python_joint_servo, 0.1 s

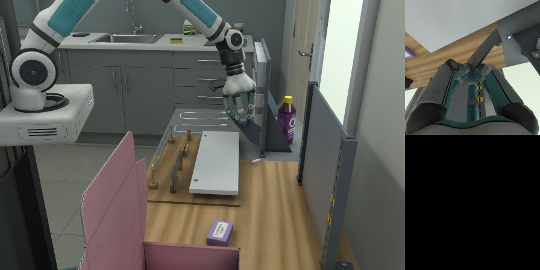R joints -12 34 96 -21 42 27, 664 63 191, 20 -20 -96, 98 0 21, 2, tips 0 -13 145, 8 -3 147, 6 6 148, -3 4 149, -10 -6 146. Torso joints 724. Base. Camera 406 -1040 628, 10 91 -40, 99 -11 0
arm.servo_j([-0.203, 0.588, 1.682, -0.365, 0.740, 0.478])
arm.gripper.move(0.002)
arm.move_thumb(0.000, -0.013, 0.145)
arm.move_index(0.008, -0.003, 0.147)
arm.move_middle(0.006, 0.006, 0.148)
arm.move_ring(-0.003, 0.004, 0.149)
arm.move_little(-0.010, -0.006, 0.146)
torso.move(0.724)
base.move(0.000, 0.000, 0.000)

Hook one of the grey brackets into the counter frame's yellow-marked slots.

arm.servo_j([-0.132, 0.611, 1.638, -0.326, 0.676, 0.232])
arm.gripper.move(0.022)
arm.move_thumb(0.000, 0.005, 0.134)
arm.move_index(-0.020, 0.006, 0.123)
arm.move_middle(-0.013, -0.019, 0.121)
arm.move_ring(0.017, -0.024, 0.123)
arm.move_little(0.012, 0.010, 0.128)
